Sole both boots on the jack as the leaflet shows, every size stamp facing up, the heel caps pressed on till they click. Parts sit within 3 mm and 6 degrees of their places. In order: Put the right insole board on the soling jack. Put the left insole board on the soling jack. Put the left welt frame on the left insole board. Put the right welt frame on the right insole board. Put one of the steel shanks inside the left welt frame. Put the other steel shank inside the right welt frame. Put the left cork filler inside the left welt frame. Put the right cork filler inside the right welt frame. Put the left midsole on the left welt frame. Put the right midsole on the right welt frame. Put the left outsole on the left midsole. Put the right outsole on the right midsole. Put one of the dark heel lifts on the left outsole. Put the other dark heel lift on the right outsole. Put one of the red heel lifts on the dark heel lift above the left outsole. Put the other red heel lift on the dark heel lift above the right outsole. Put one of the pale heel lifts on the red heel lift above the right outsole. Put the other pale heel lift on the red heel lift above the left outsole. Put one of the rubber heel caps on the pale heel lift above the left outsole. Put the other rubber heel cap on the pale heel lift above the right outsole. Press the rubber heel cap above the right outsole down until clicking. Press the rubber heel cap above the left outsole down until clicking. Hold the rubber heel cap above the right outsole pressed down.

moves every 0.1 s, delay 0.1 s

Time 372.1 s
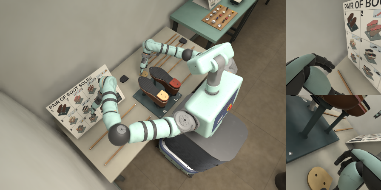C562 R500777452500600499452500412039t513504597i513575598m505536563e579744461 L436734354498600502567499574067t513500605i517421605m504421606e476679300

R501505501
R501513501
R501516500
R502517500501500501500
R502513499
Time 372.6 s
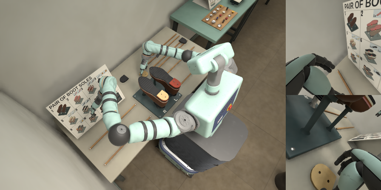C562 R500783452500600500452500412039t513504597i513575598m505536563e580747460 L436734354498600502567499574067t513500605i517421605m504421606e475679300

R501508500t500502497i500497497
R501504500t500504494i500495494
R502502500t500504494
Rt500504497i500496497
R501500500t500504499i500499500
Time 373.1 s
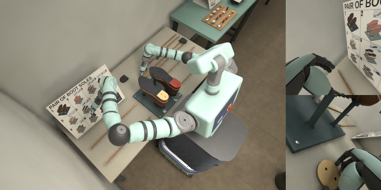C562 R500787452500600500452500412032t513508591i513570592m505536563e580748459 L436734354498600502567499574067t513500605i517421605m504421606e475679300

Rt500505500i500496500m500500499
Rt500504500i501496500m500500498
hold
Rm500500498
hold
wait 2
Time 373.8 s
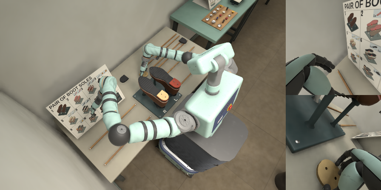C562 R500787452499600500452500412031t513510591i513569592m505536560e580748459 L436734354498600502567499574067t513500605i517421605m504421606e475679300

R502499500
hold
R502498500
hold
R501498500t500505499i500495499m500500499
R501497500
Rt500506499i500494499
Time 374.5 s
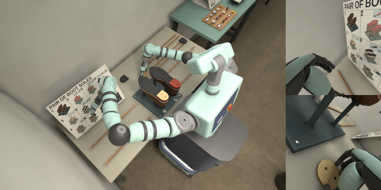C562 R500787452500600500452500412030t513510591i513569592m505537559e580748459 L436734354498600502567499574067t513500605i517421605m504421606e475679300

R502496499t500508498i501492497m500500499
R502496499t500509498i501491497
R501495500i501490497m500500499
R501494500t500509498i502488497m500500499
R502493500t500510498m500500498
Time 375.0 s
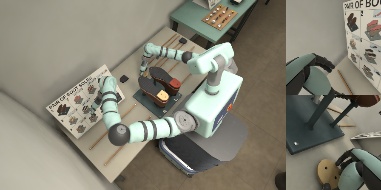C562 R500785452500600500452500412030t514511592i513570592m505537558e580748459 L436734354498600502567499574067t513500605i517421605m504421606e476679300

R502492500i502487497
R501491500t500511497
R501490500t500512497i502486496m500501499
R502490499i502485496m500501499
R502492499t499513497
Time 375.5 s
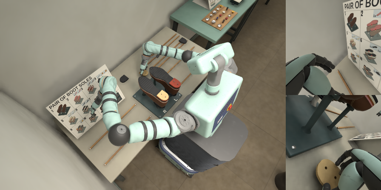C562 R500781452499600500452500412030t514511592i513570592m505537556e580746460 L436734354498600502567499574067t513500605i517421605m504421606e475679300

R501495500t499514496i502484495m500500499
R501497500
Rt500515496i502483495m500500498
hold
R502498500t500516495i502482494
R505496503500501500500
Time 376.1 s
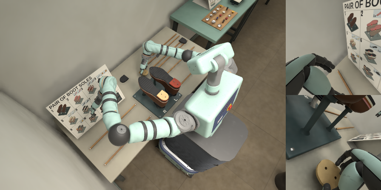C562 R500780452500600500452500412030t513511592i513570592m505537554e580746461 L436734354498600502567499574067t513500605i517421605m504421606e475679300

R508495506
R513494509500502500500
R518493513500503500500
R522492517500504500500
R524493519500504500500
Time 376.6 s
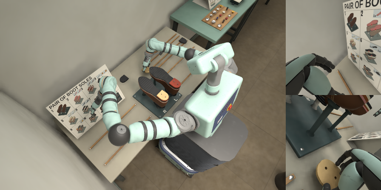C562 R507777458500600500448500415030t513511592i513570592m505537553e588746466 L436734354498600502567499574067t513500605i517421605m504421606e476679300

R525495520500504500500
R525496520499504499500
R525497520500504499500
R525498520500503500500e519503506
R525499520500503500500
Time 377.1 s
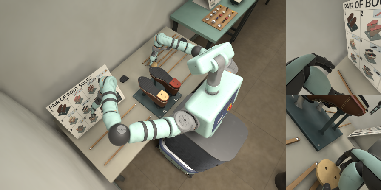C562 R521776470500600500442500419030t513511592i513570592m505537553e601747471 L436734354498600502567499574067t513500605i517421605m504421606e475679300

R525500520500503500500
R524501520500504500500
R524502520500504499500
R522502517500504499500
R519502514500504500500
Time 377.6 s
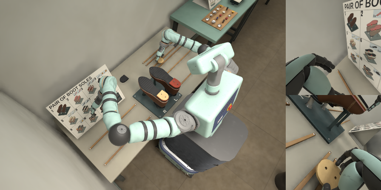C562 R533777481500600500436500423030t513511592i513570592m505537553e612747474 L436734354498600502567499574067t513500605i517421605m504421606e475679300

R514502510500503500500
R509502506
R504501503
hold
R501499499
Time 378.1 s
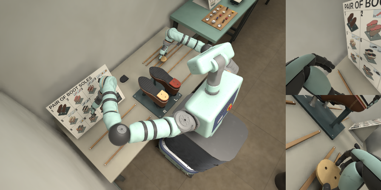C562 R537779484500600500434500425030t513511592i513570592m505537553e616747474 L436734354498600502567500574067t513500605i517421605m504421606e475679300

hold
R501499499
R501503499
R501507499
R501508499t499516494i503482495m500500499
R500507499
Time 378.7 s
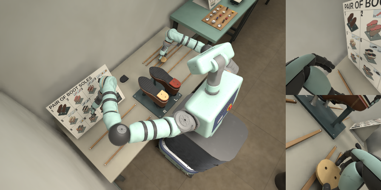C562 R538781484500600500434500425030t513511592i513570592m505537553e616749473 L436734354498600502567500574067t513500605i517421605m504421606e475679300

R500506499
R501505500
R501502500i503480494
hold
R501499499500499500500
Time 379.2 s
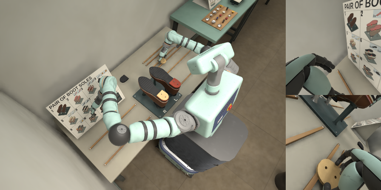C562 R537785484500600500434500425029t513512592i514571592m505537553e616750473 L436734354498600502567500574067t513500605i517421605m504421606e475679300

hold
hold
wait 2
Rt499508498i500489498
Rt500499500i500499500
Rt499499500i500501501
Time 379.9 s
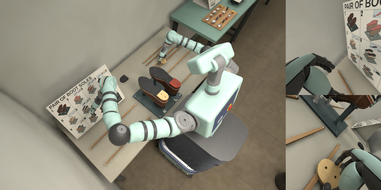C562 R538785484500600500435500424030t513512592i514571593m505537553e615750473 L436734354498600502567500574067t513500605i517421605m504421606e475679300

Rt499498500i500502502
Rt500498501i500504504
Rt501497502i501504505
Rt501493505i500504505m500499504
Ri499501502m500499506
Ri499499500m500499507
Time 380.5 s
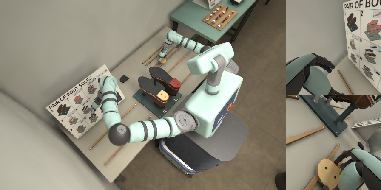C562 R538785484500600500435500424039t513505596i514577599m505536556e615750473 L436734354498600502567500574067t513500605i517421605m504421606e475679300

Ri499498499m500500505
R501496499m500500504
R501491499
R501485500
R501479500
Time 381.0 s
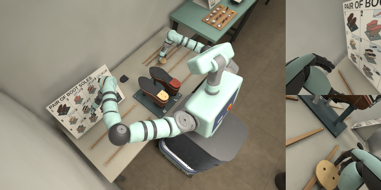C562 R538782484500600500435500424039t513503597i513575598m505536562e616748474 L436734354498600502567500574067t513500605i517421605m504421606e475679300

R501479499
R501484499
R500489499
hold
hold
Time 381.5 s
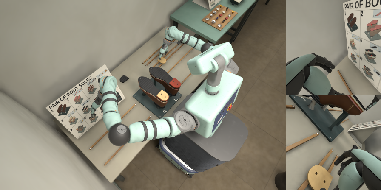C562 R537775484500600500435500424039t513503597i513575598m505536562e616745476 L436734354498600502567500574067t513500605i517421605m504421606e475679300

hold
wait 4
B497498500
B488490500
R502498499 B476480500
B466473500
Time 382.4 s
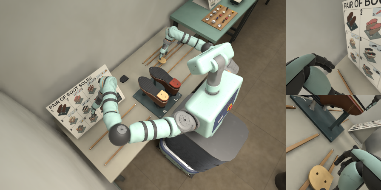C562 R539775484501600500435501424039t513503597i513575598m505536562e619745475 L437735354499600502567499574067t513500605i517421605m504421606e478679300

B460469499
B461470499
B467474500
B477482500
B490492500
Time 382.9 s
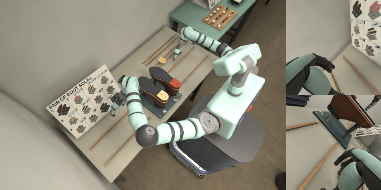C562 R568774482500600500435500424039t513503597i513575598m505536562e646745473 L467733352498600502567500574067t513500605i517421605m504421606e506679299

hold
hold
hold
hold
hold
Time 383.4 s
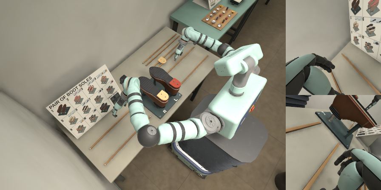C562 R568775482501600500435501424039t513503597i513575598m505536562e647745474 L466735353499600502567499574067t513500605i517421605m504421606e506679298

hold
hold
hold
hold
hold
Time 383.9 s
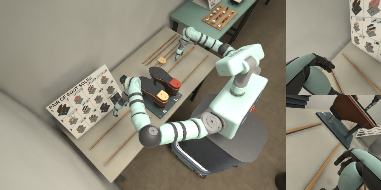C562 R568775482501600500435500424039t513503597i513575598m505536562e647745474 L466734353498600502567500574067t513500605i517421605m504421606e506679298

Rt500499501i500502502m500500503
Rt500495504i502506505m499503517
Rt502490506i504511506m498520535
Rt501489505i505511504m498540537
Rt501492502m499549525
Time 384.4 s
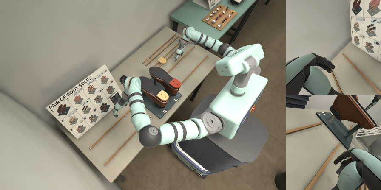C562 R568775482500600500435500424056t514496603i515585604m504545589e647745474 L467734352498600502567500574067t513500605i517421605m504421606e506679298

Rt499497500m500534509
Rt498498500m500519501
hold
hold
R499498500500503500500t500503501i500498501m500498500
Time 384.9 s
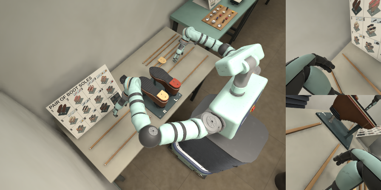C562 R568775482500600500435500424081t513489603i518589604m503589606e647745474 L467734352498600502567500574067t513500605i517421605m504421606e506679298

R497498500500506500500t500507502i500495501m500495500
R494498499500509500500t500506501
R491498499500513500500t500505500i500495500m500496500
R489498500500516500500t500502501i500498501m500499500
R488497500500518501500t500513501i500491501m500495500
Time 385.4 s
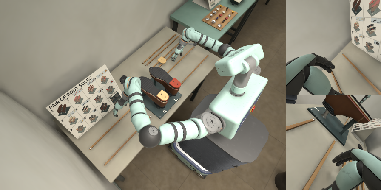C562 R565775482501600500423501437074t513497605i518582605m503584605e647746473 L467734352498600502567500574067t513500605i517421605m504421606e506679298

R488497499501519501500t500501500i500499500m500500499
R488497499501518500500t500509500i500495500m500497500
R488497500500518500500t500494499i500504499m500499500
R488498500500518501500m500499500
R489498499500518501500
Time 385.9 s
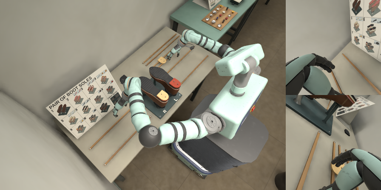C562 R558774482501600500405501468066t513502605i518579606m503581605e646747472 L467734352498600502567500574067t513500605i517421605m504421606e506679298

R489497500500518500500
R489497500501518500500e491504497
R489497500501518500500
R489497499500518501500
R489497499500518501500
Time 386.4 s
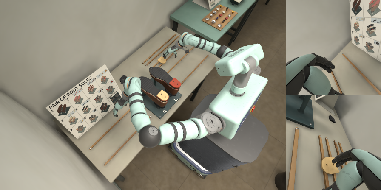C562 R551773482501600500400501502071t512498605i518581606m503581605e643748471 L467734352498600502567500574067t513500605i517421605m504421606e506679298

R489498500500518500500
R489498500500518500500
R489497500501519500500
R489498499501518500500
R489497499500518501500
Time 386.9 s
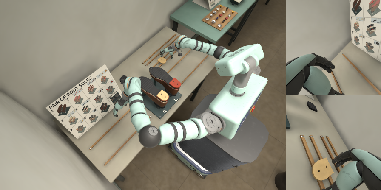C562 R544773482501600500407501537071t512498605i518581606m503581605e636748470 L467734352498600502567500574067t513500605i517421605m504421606e506679298

R489498499500518501500
R490499500501517500500
R491499500500515500500
R493500500500511500500
R496501500501507500500
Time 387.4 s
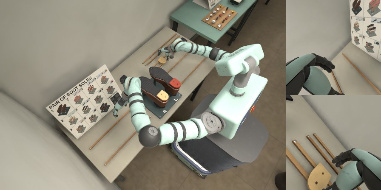C562 R538773482500600500422501562071t512498605i518581606m503581605e629748467 L467734352498600502567500574067t513500605i517421605m504421606e506679298

hold
hold
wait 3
R502499500
hold
hold
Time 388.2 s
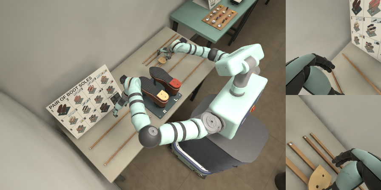C562 R537774483501600500426500567071t512498605i518581606m503581605e627749466 L467734352498600502567499574067t513500605i517421605m504421606e506679298

hold
R502505500499499501500
R502512499499498501500
R502516500
R502517500
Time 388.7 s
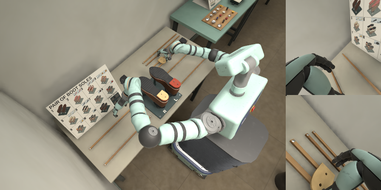C562 R537779483500600499425500566071t512498605i518581606m503581605e628751466 L467734352498600502567499574067t513500605i517421605m504421606e506679298

R502514499
R501508499
R501503499
R501500500
hold
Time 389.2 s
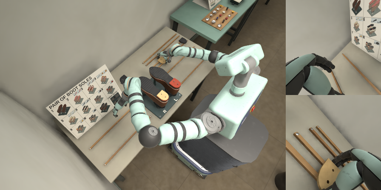C562 R538784483500600500425500566071t512498605i518581606m503581605e629753465 L467734352498600502567499574067t513500605i517421605m504421606e506679298

Rt500502500i500498500m500497500
Rt500504500i500496500m500496500
Rt500501500i500501500m500499500
Rt500505500i500498500m500498500
Rt500501500
Rt500502500i500498500
Rt500506500i500496500m500496500
Rt500511500i500493500m500495500
hold
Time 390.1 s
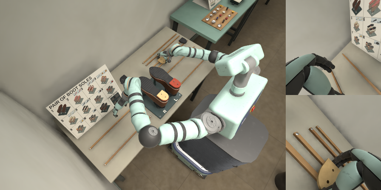C562 R538784483500600500425500566060t513504605i518576605m503576605e629753465 L467734352498600502567499574067t513500605i517421605m504421606e506679298

Rt500511500i500493500m500494500
hold
Rt501511500
hold
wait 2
R501496499
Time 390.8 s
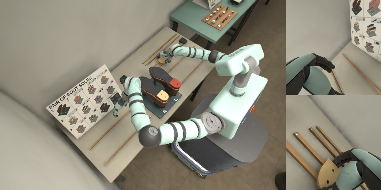C562 R538784483500600500425500566059t513504605i518575605m503576605e629753465 L467734352498600502567499574067t513500605i517421605m504421606e506679298

R501491499
R502484498500499500500
R503475490500498500500
R504468479500497500500
R506466470500496500500
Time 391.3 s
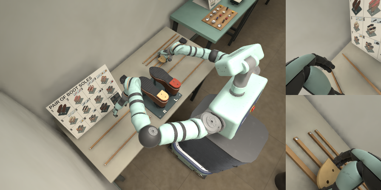C562 R538776479500600500423500564059t513504605i518575605m503576605e629751466 L467734352498600502567500574067t513500605i517421605m504421606e506679298

R508466463500495500500
R508466460500496500500
R508466460500497500500
R508466460499497499500
R508466460499498499500
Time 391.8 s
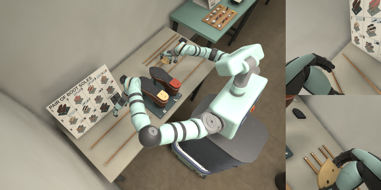C562 R542758459499600500419499558059t513504605i518575605m503576605e624747466 L467734352498600502567499574067t513500605i517421605m504421606e506679298

R508466460
R508466460
R507466458500501500500e480451509
R507468457500503500500e480438508
R508471456499504499500e479433502
